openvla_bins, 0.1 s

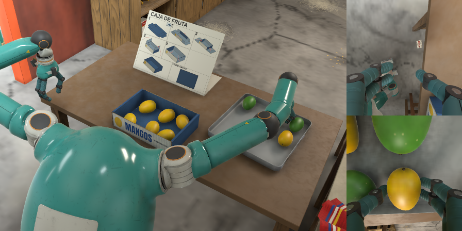R 465 8 1587, 9 60 79, -82 -41 41, 50, tips 0 -35 146, 12 34 147, -12 31 147. L -479 -87 1443, -4 77 64, 56 -51 65, 39, tips 0 29 145, 12 -27 146, -12 -27 146. Base. Camera 1839, 5 -76 -64

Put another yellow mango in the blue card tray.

128 127 127 128 128 128 64 128 131 127 128 126 127 128 126 127 128 128 128 128 128 128 80 128 128 128 128 128 128 128 128 128 128 128 128
